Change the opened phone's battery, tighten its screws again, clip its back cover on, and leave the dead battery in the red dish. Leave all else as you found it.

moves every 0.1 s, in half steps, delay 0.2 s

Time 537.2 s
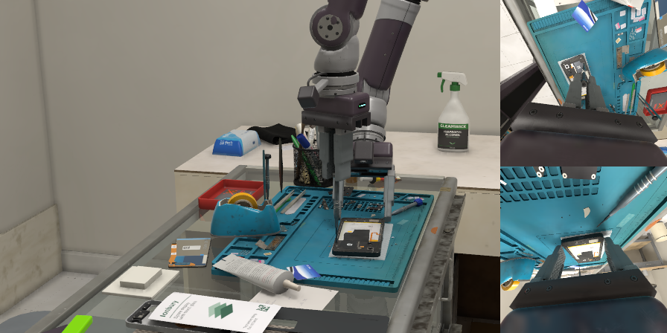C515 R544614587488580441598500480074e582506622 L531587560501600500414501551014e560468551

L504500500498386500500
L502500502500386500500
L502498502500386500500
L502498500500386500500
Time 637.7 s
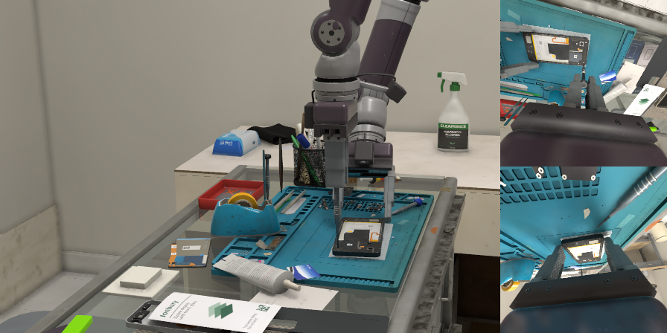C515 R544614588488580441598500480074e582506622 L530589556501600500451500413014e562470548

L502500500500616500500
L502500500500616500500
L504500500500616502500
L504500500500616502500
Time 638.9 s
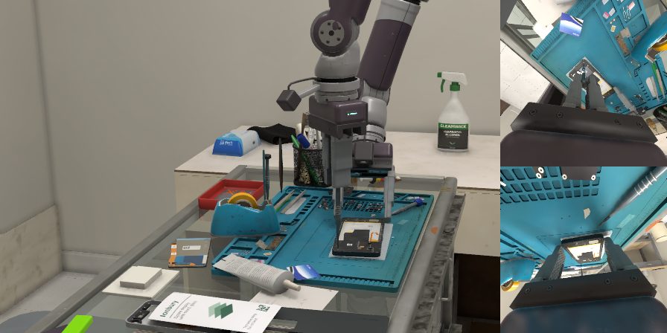C515 R544614587488580441598500480074e582506622 L531589556500600500466500594014e562470548

L502496500500388500500
L502498500500386500500
L502498500500386500500
L502498500500384500500
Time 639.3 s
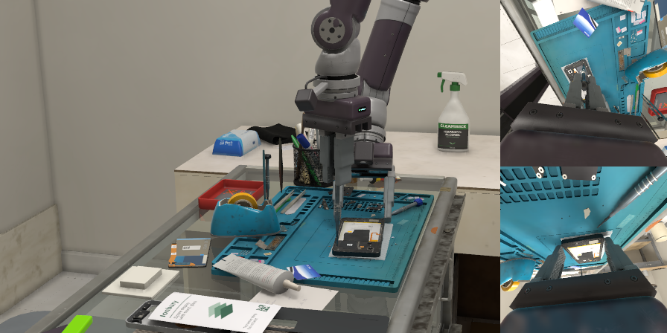C515 R544614587488580441598500480074e582506622 L530588556501600500418501557014e562470547

L502498500500386500500
L502498500500386500500
L502498500500384500500
L502498500500384500500
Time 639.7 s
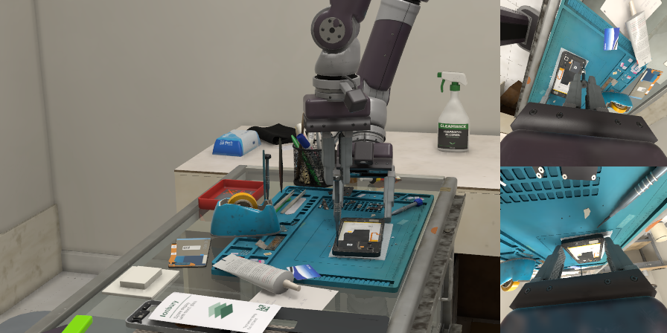C515 R544614587488580441598500480074e582506622 L530588556501600500403501477014e562470547

L504498500500386500500
L504498500500386500500
L502498500500384500500
L502498500500384500500
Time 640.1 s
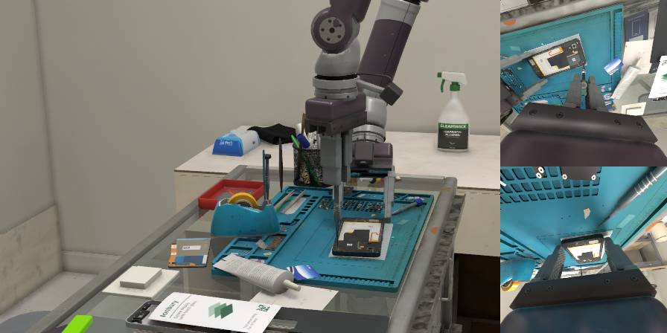C515 R544614587488580441598500480074e582506622 L530588556500600500451500413014e562469547

L502498500500386500500
L504498500500386500500
L504498500500386500500
L504498500500384500500
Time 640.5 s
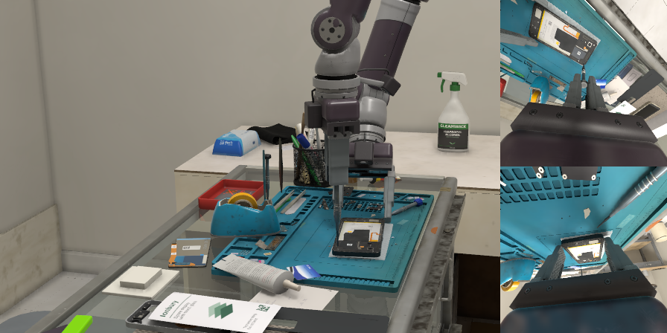C515 R544614587488580441598500480074e582506622 L530588556501600500532500405014e562469547

L502498500500384500500
L502498500500384500500
L502498500500384500500
L504498500500386502500
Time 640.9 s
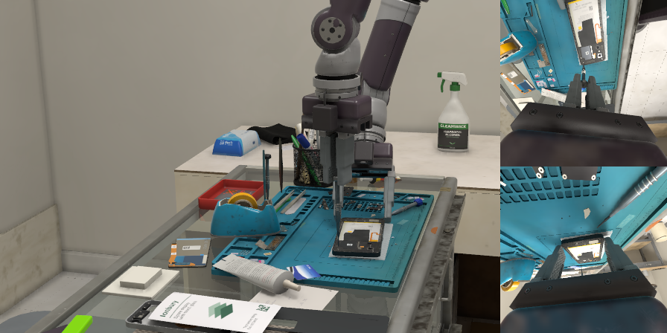C515 R544614587488580441598500480074e582506622 L530588556501600500595499470014e562470547

L504498502500386502500
L504498502500384500500
L504498500500384500500
L502500500498392500500
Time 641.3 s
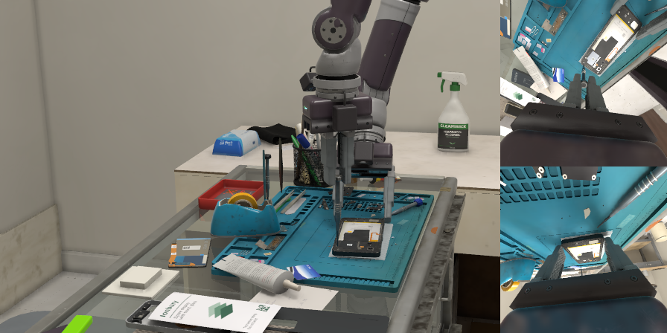C515 R544614587488580441598500480074e582506622 L531588556500600500591500541014e562469547

L502500500498432500500
L502500500500474500500
hold
L504498500500498500500
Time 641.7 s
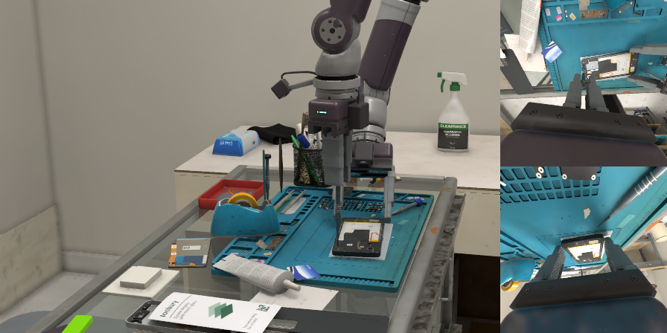C515 R544614587488580441598500480074e582506622 L531588556501600500551500586014e562470547

hold
hold
hold
L502500500
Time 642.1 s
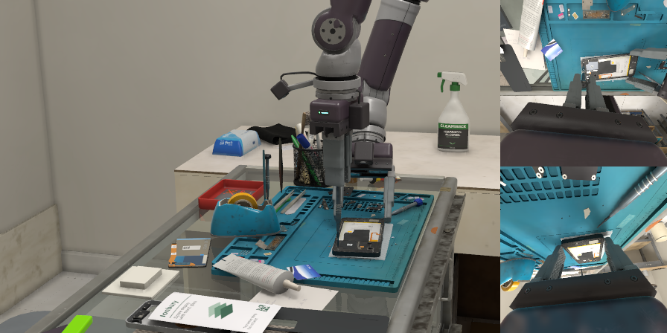C515 R544614587488580441598500480074e582506622 L531588556501600500549500587014e562470547

L504502500
L504502500
L504502500
hold
hold
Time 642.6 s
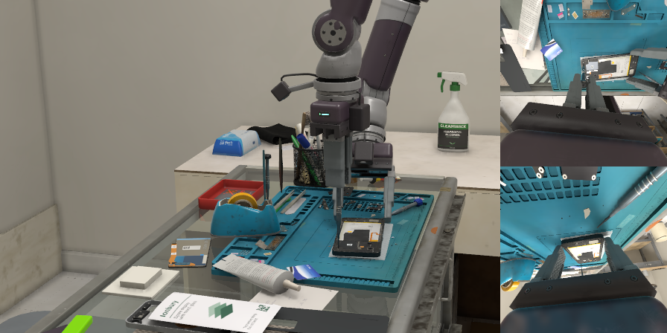C515 R544614587488580441598500480074e582506622 L531589556501600500550500587014e562470548

L502500500
L502502500500508500500
L502502500500546500500
L502502500500588500500
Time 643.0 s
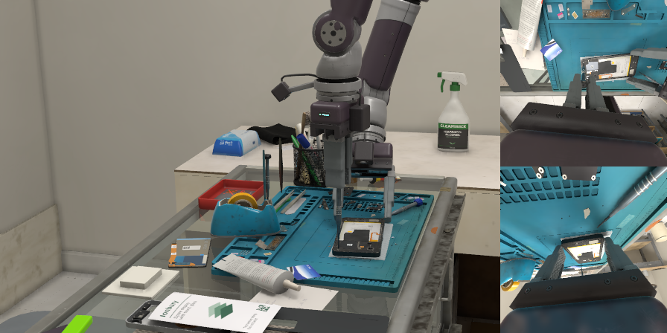C515 R544614588488580441598500480074e582506622 L531589556501600500551500586014e562470548

L502502500500612500500
L502500500500616500500
L502500500502616500500
L500502500502616500500
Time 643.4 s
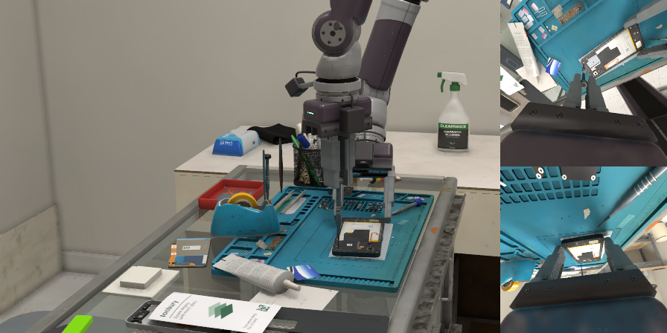C515 R544614588488580441598500480074e582506622 L531589556501600500595500532014e562470548

L500502500500616500500
L502502500500618500500
L502502500500618500500
L502502500500616500500
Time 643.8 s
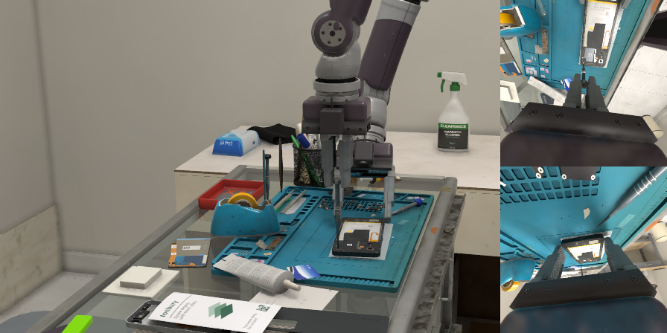C515 R544614588488580441598500480074e582506622 L531589556501600500587499451014e562470548

L502502502500616500500
L502502502500616500500
L502502502500616500500
L502502500500616500500
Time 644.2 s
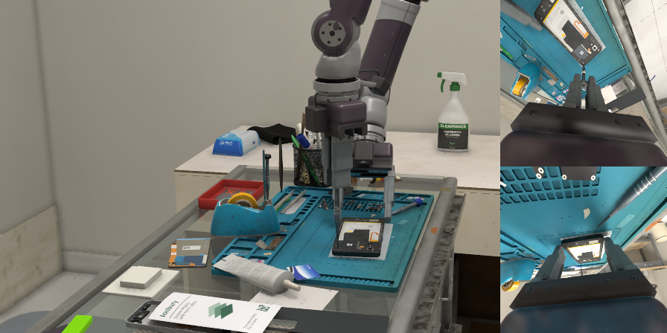C515 R544614588488580441598500480074e582506622 L530589556500600500522500402014e562470548

L502502500500616500500
L502502500500616500500
L504502502500616500500
L504502500500616500500
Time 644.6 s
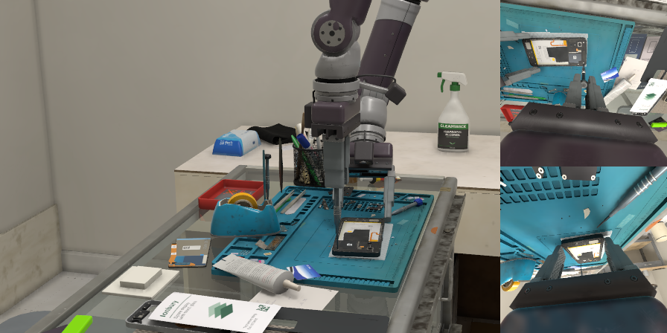C515 R544614588488580441598500480074e582506622 L530589556500600500443500418014e562470548

L504502500500616500500
L504502500500616500500
L504502500500618500500
L504502500500616500500
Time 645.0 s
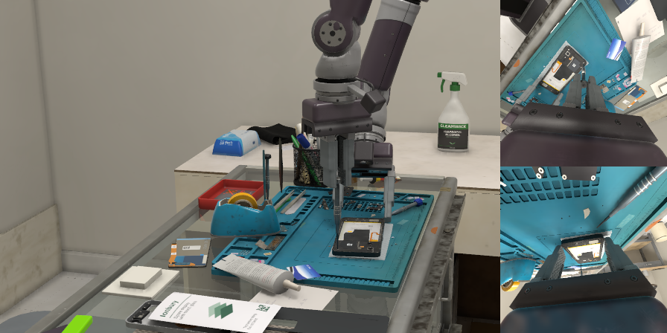C515 R544614588488580441598500480074e582506622 L531589556500600500400500498014e562470548

L502502500500616500500
L502502500500616500500
L504502500500616500500
L504500498500608500500
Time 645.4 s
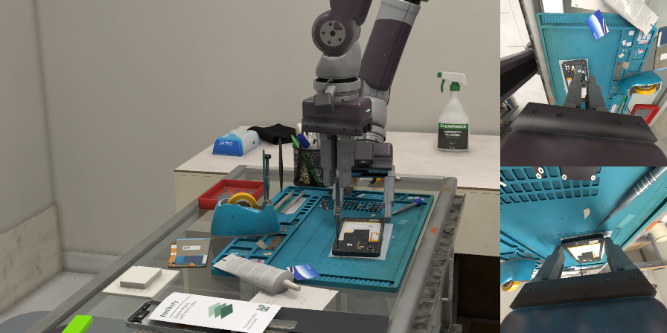C515 R544614588488580441598500480074e582506622 L531589556501600500424501565014e562470548

L502496498500572500500
L502492500500520500500
L502490500500458500500
L502494500500412500500
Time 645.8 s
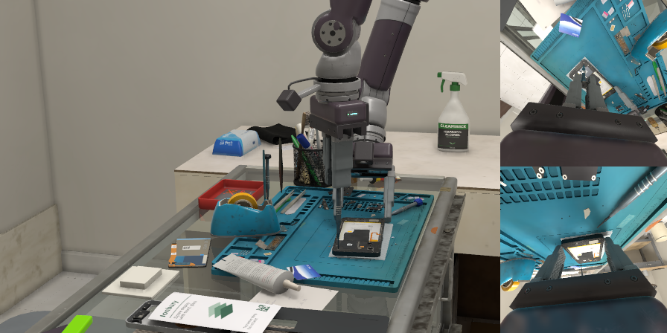C515 R544614588488580441598500480074e582506622 L531589556501600500465500594014e562470548

L502498500500390500500
L502498502500386500500
L502498502498386500500
L502498500498386500500
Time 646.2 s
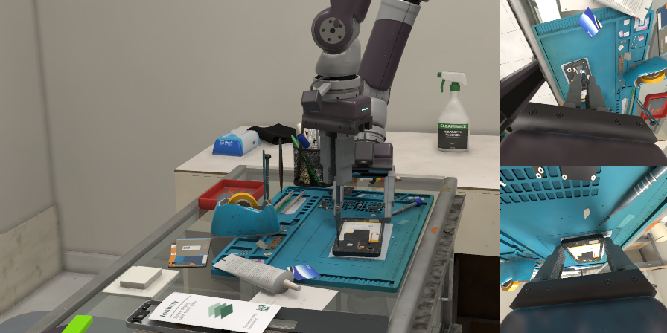C515 R544614588488580441598500480074e582506622 L531588556501600500412501548014e562470547

L502498500500384500500
L502498500500386500500
L502498500500384500500
L502498500500386500500
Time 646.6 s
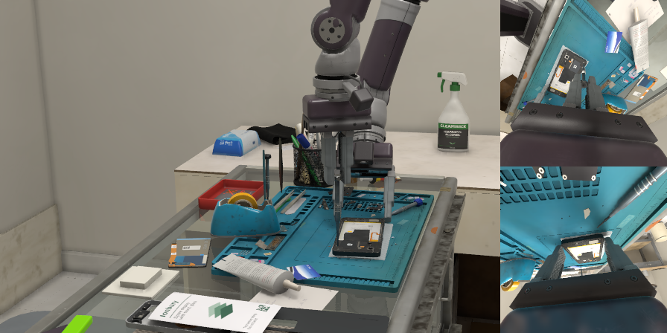C515 R544614588488580441598500480074e582506622 L531588556501600500406501467014e562470548

L502498500500386500500
L502498500500384500500
L502498500500384500500
L502498498500386500500
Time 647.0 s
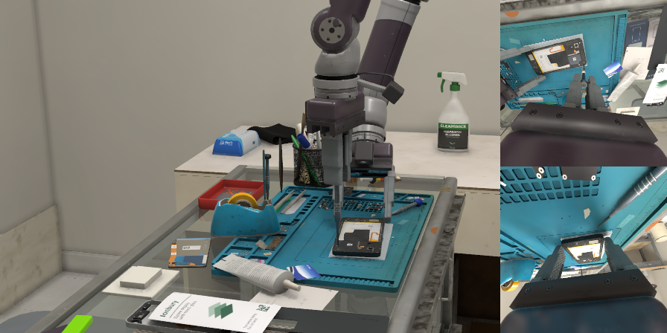C515 R544614588488580441598500480074e582506622 L530588556501600500461501408014e562470547

L502500498500386500500
L504500500500384500500
L504498500500386500500
L502496500500384500500
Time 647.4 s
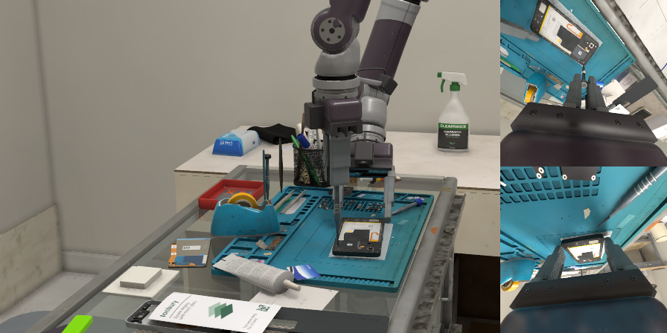C515 R544614588488580441598500480074e582506622 L530588556501600500542500409014e562470547

L502498500498384500500
L504498500498386500500
L504498500500386502500
L504498500500386502500
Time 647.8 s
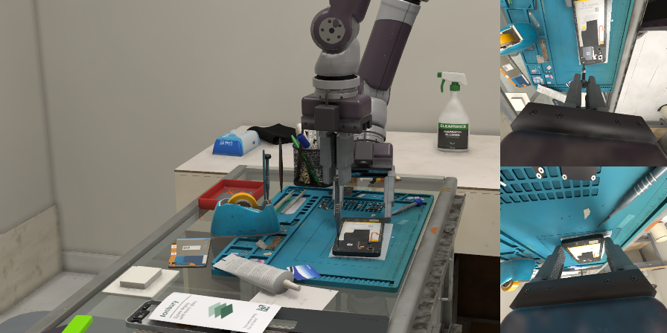C515 R544614588488580441598500480074e582506622 L531588556501600500596499470014e562470548

L504498500500384500500
L502498500500386500500
L502498500500384500500
L502498500500394500500
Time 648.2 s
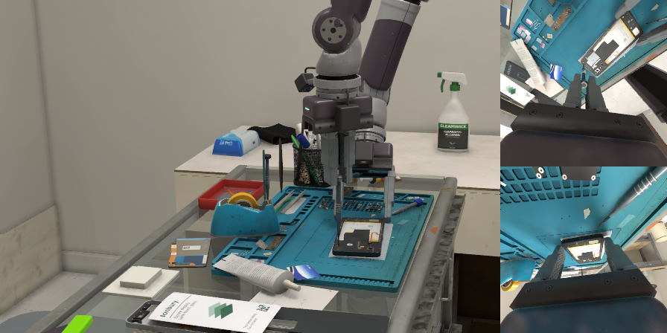C515 R544614588488580441598500480074e582506622 L531588556501600500586499551014e562469547

L502500500500430500500
hold
hold
hold
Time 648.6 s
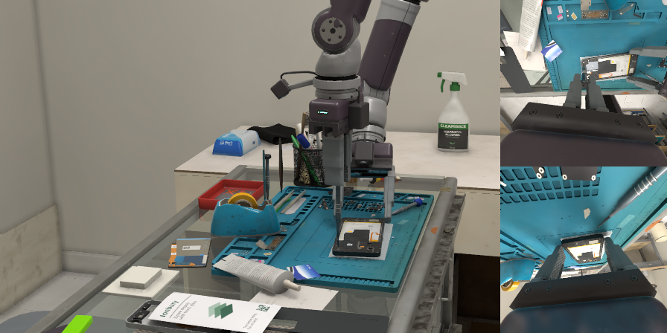C515 R544614588488580441598500480074e582506622 L531588556501600500550499587014e562470547

hold
L504502500
L504504500500498500500
L502504500
L502502500
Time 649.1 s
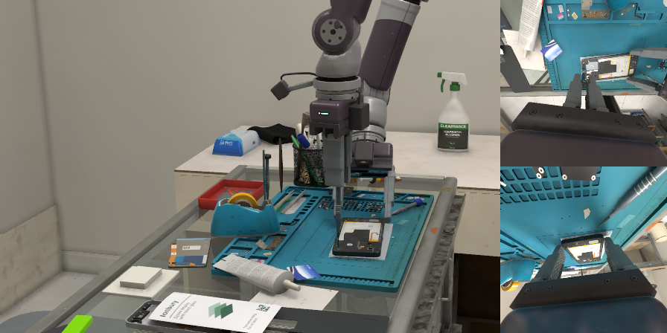C515 R544614588488580441598500480074e582506622 L531589556501600500550499587014e562470547

hold
hold
L502498500
L502496500
hold
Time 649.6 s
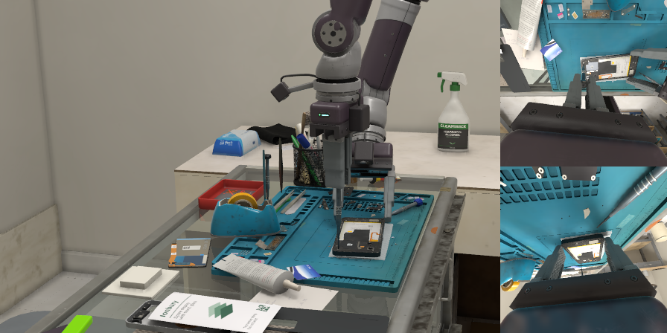C515 R544614588488580441598500480074e582506622 L531589556501600500549499587014e562470547

L502496498
L502498498
L502500500
L502502500
L502502500
